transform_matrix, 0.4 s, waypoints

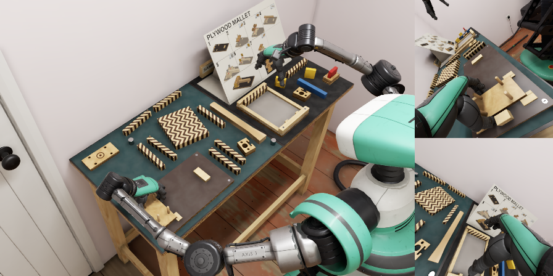R 588 -104 257, 0 0 -100, 100 0 0, 96, tips 15 -12 123, 21 106 124, 4 106 125, -13 107 122, -28 104 102. L 536 435 27, -1 -2 -100, -11 99 -2, 54, tips 14 -9 124, 24 -79 125, 7 -79 125, -10 -43 56, -22 -42 51. Base. Camera -109 709 1116, 52 -41 -75, -62 -79 0
right matrix: 0.000 1.000 0.000 0.588 1.000 0.000 0.000 -0.104 0.000 0.000 -1.000 0.257; gripper: 0.096; thumb: 0.015 -0.012 0.123; index: 0.021 0.106 0.124; middle: 0.004 0.106 0.125; ring: -0.013 0.107 0.122; little: -0.028 0.104 0.102
left matrix: -0.994 -0.111 -0.014 0.536 -0.110 0.994 -0.018 0.435 0.016 -0.017 -1.000 0.027; gripper: 0.054; thumb: 0.014 -0.009 0.124; index: 0.024 -0.079 0.125; middle: 0.007 -0.079 0.125; ring: -0.010 -0.043 0.056; little: -0.022 -0.042 0.051
base: 0.000 0.000 0.000

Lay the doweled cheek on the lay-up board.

left matrix: -0.995 -0.101 -0.015 0.536 -0.100 0.995 -0.010 0.435 0.016 -0.009 -1.000 0.035; gripper: 0.071; thumb: 0.015 -0.002 0.124; index: 0.024 -0.089 0.125; middle: 0.007 -0.089 0.125; ring: -0.010 -0.040 0.060; little: -0.021 -0.041 0.054
